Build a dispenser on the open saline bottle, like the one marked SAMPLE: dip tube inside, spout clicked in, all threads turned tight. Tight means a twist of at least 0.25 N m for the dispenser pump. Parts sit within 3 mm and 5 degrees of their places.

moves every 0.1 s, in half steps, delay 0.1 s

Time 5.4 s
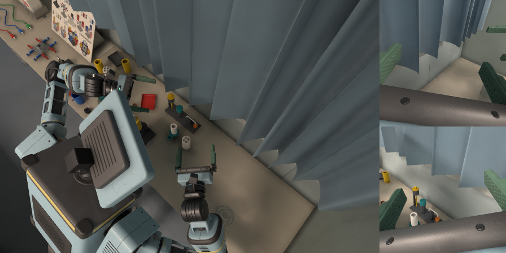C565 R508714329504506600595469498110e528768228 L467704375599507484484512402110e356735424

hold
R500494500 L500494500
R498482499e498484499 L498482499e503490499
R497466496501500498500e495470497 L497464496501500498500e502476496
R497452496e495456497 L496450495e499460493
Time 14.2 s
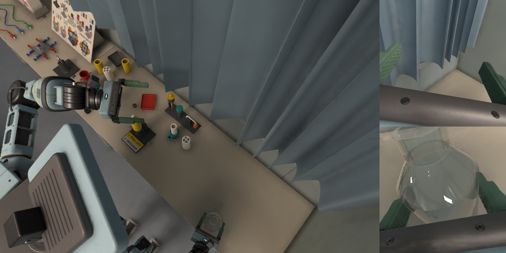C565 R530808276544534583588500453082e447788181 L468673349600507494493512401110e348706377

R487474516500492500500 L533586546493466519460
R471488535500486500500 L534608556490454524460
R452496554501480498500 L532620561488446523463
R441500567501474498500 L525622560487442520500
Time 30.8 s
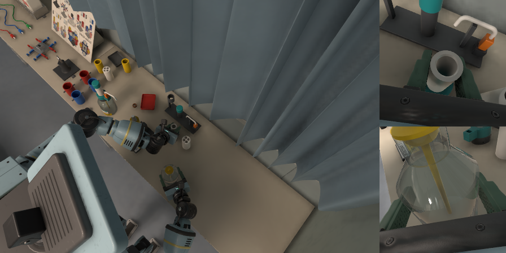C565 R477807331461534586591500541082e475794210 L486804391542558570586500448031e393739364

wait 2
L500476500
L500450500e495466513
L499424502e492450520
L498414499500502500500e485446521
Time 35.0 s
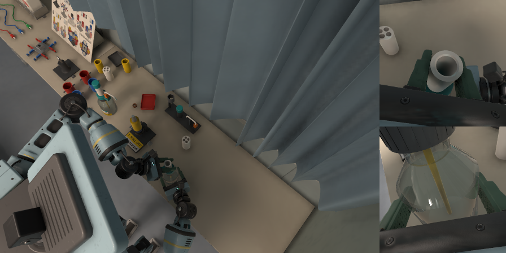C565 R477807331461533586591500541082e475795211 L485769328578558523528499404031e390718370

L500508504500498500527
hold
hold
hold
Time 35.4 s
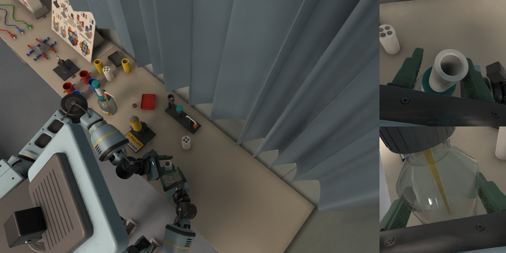C565 R477807331461533586591500541082e474795210 L485770329578558523529499404058e390719370

L496496498
L482486495
L464472491
L446460486
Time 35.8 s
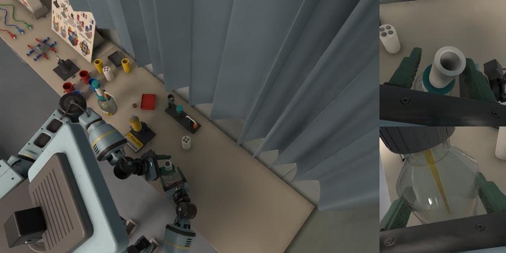C565 R477807331461533586591500541082e474795210 L482768328578558523529499404058e389718371

L434452484497498501500
L428448495487488507500
L430446509475474514500
L446458526461456518500
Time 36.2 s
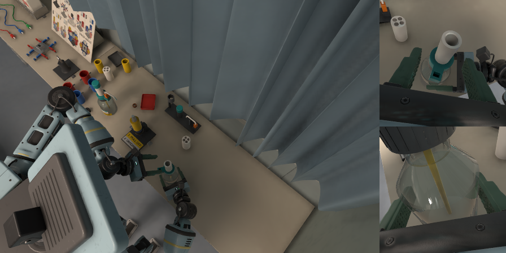C565 R477807331461534586591500541082e475795210 L468757326575562524535494406058e382711373

L464474540454442519500
L480486544452434518500
L489492544453430517500
L493494539457428514500e509496496
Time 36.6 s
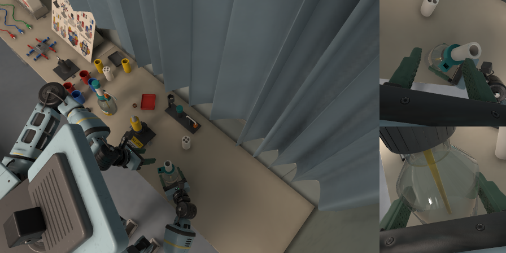C565 R477807331462534586591500541082e475795210 L460752334554579528572473436058e377707375

L497496537461426509500e514496494
L501496532465422507500
L502498530465420507500
L504496527469418504500
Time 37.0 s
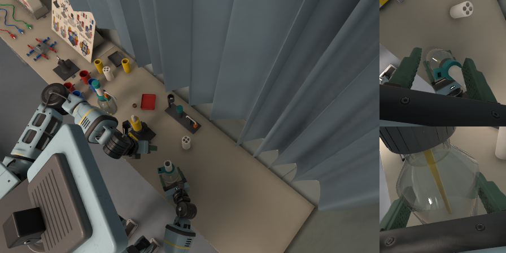C565 R477807331461534586591500541082e474794210 L460751341532590528595468495058e380707374

L504498522473416504500
L507498517476414503500
L509496514479414501500
L509496509482412500500e526496489
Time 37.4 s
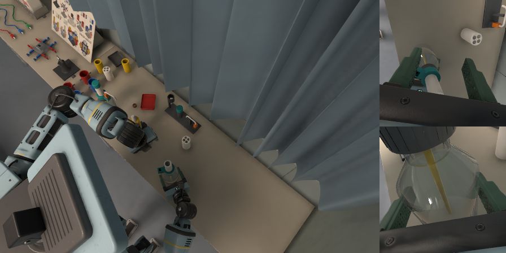C565 R477807331461534586591500541082e474794210 L461750346514596523577475558058e385709372

L511498505484410501500e522474487
L513496502485410499500e522472487
L515494497487410498500e524488488
L514498489489410499500e525490486
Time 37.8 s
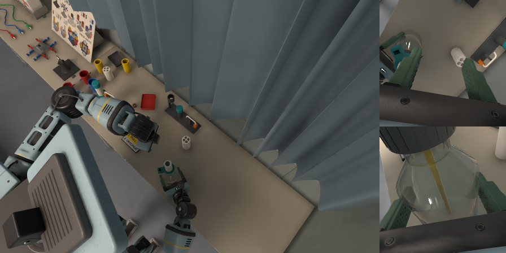C565 R477807331461534586591500541082e474794210 L463749347501599516523484596058e391705369

L516496486490408497500e522476484
L519494481492408498500e522478484
L523496473492406498500e526492484
L526498466495406497500e527500482
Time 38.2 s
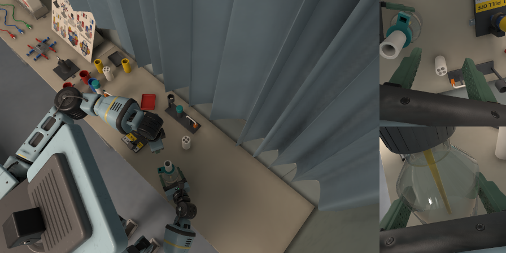C565 R477807331461534586591500541082e474794210 L467748343494600507456491590058e396701366

L529494461496408495500e527496482
L534496452496408494500
L536502447496410494500
L537506449499428493500
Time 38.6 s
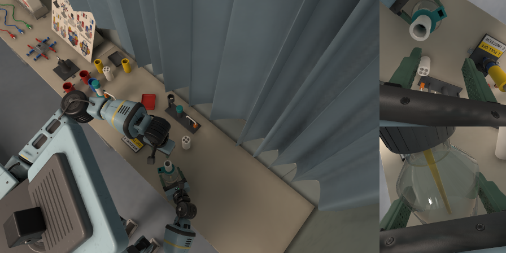C565 R477807331461533586591500541082e474795210 L473748333496600500409496541058e403701362

L531514462501450494500
L517510480500474496500
hold
L502500501
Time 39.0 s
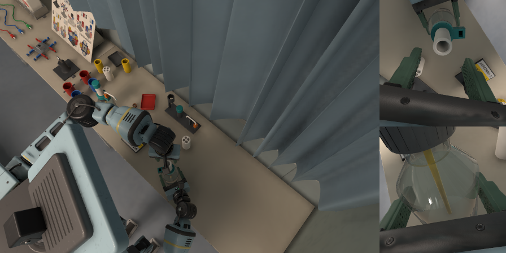C565 R477807331461534586591500541082e475795210 L479750327500600500401500510058e408702358

L502500501500500500500
hold
L500502500500496500500
L500508500500472500500
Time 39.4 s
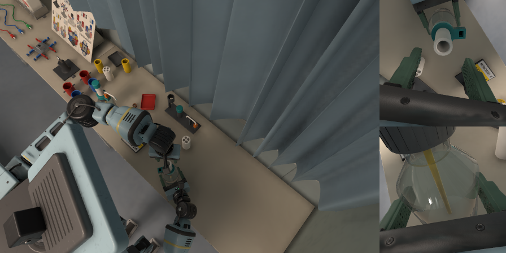C565 R477807331461534586591500541082e474795210 L479749327500600500400500510058e408702358

L500518500500444500500e498500499
L500528500499426502500e500504500
L501538498499420502500e500510500
L501552498500432500500
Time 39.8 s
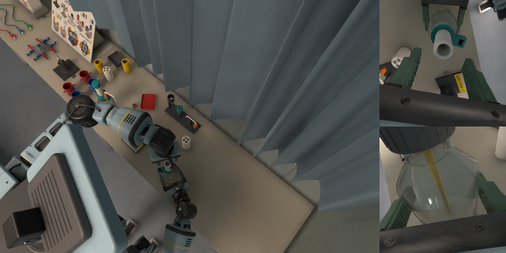C565 R477807331461534586591500541082e474794210 L479753327500600500403500474058e408702358

L500554500502450501500
L500558500500468500500
L500558500500484500500
L500554500500492500500
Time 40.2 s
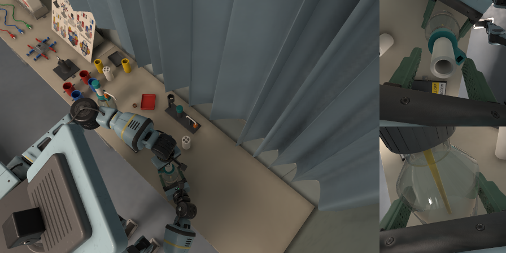C565 R477807331461534586591500541082e474794210 L479766326500600500422500438058e408708359

L500546500500498500460
L500528500500500500460
L500508500500500500460
L500500500500500500466
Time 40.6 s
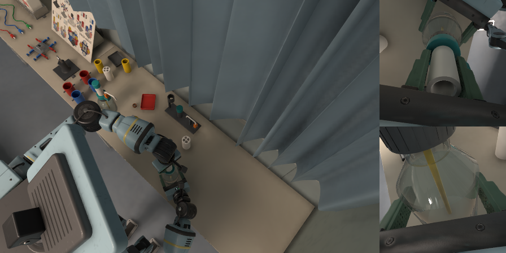C565 R477807331461534586591500541082e474794210 L479774326500600500423500436032e408713359

hold
hold
L502502501500526500500
L502504501500556500500e503498499
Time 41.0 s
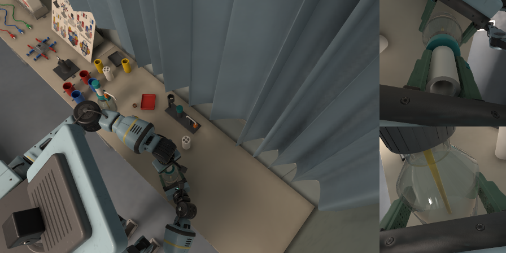C565 R477807331462534586591500541082e474794210 L479774326500600500422500438032e408713359

L502504501500586500500
L500504500500606500500
L500504500500614500500e500502500
L500504500500616500500
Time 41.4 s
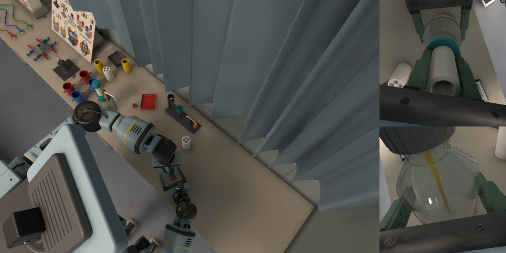C565 R477807331462534586591500541082e474794210 L479774326500600500400500500032e408713359

L500504500500616500500
L500504500500616500500e500500500
L500504500498618499500
L500504500498618499500
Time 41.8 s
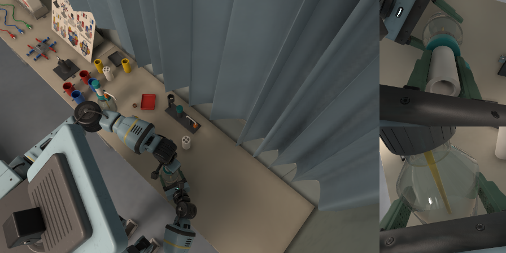C565 R477807331462534586591500541082e474794210 L479774326500600500427499568032e409713358

L500504500498616499500e499502502
L499504502498616499500
L499504502498616499500
L499504502498616499500e497502501
